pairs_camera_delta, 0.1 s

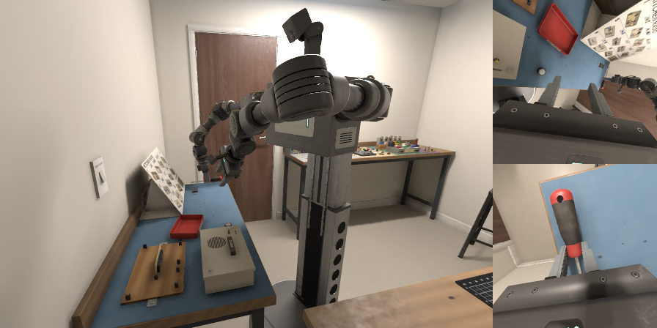R -252 105 1445, 20 93 30, 26 25 -93, 25. L -96 48 828, -41 58 71, -28 -81 51, 52. Base. Camera 518, 0 -96 -27

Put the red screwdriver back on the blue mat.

R: position x=-1 y=+14 z=+5 rotation rx=+0.7 ry=+0.8 rz=+0.3 grip=-25 | L: position x=+0 y=+0 z=+0 | base forward=+0 left=+0 turn_left=+0.0
